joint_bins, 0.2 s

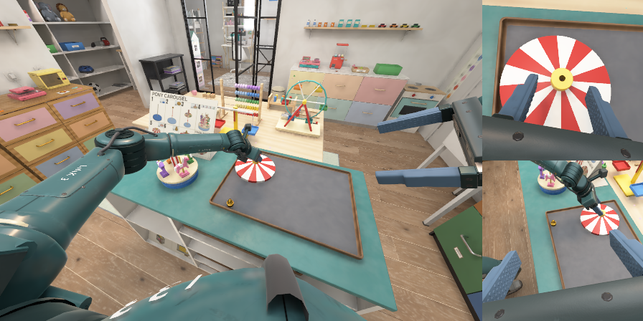R joints 67 81 -37 131 -61 62 -26, 364 -178 399, 35 73 -58, 94 -29 20, 110. L joints 79 22 -99 69 -121 40 40, 667 68 97, 60 -26 -76, -41 -91 -1, 59. Torso joints 381. Base. Camera 112 16 557, 74 14 -66, 19 -98 0

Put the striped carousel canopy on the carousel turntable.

128 128 128 128 128 128 128 255 121 115 128 103 135 119 116 108 128 128 128 128
